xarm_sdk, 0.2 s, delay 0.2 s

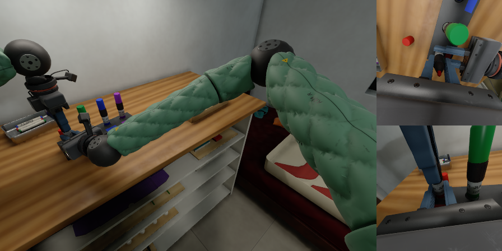R 607 399 57, 52 83 -18, 85 -53 0, 20. L 606 397 100, 0 0 -100, -62 -78 0, 23. Base. Camera 148 5 437, 80 -1 -59, -1 -100 0
right.set_servo_cartesian([607.2, 399.2, 57.0, -179.9, -79.9, 57.7])
right.set_gripper_position(158)
left.set_servo_cartesian([606.1, 397.0, 100.4, 179.9, -0.1, -38.4])
left.set_gripper_position(181)
base.move(0.0, 0.0, 0.0)

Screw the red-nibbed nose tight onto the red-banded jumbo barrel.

right.set_servo_cartesian([607.1, 399.3, 57.0, -180.1, -79.9, 58.0])
right.set_gripper_position(4)
left.set_servo_cartesian([606.1, 397.2, 100.3, 179.7, -0.1, -37.2])
left.set_gripper_position(266)
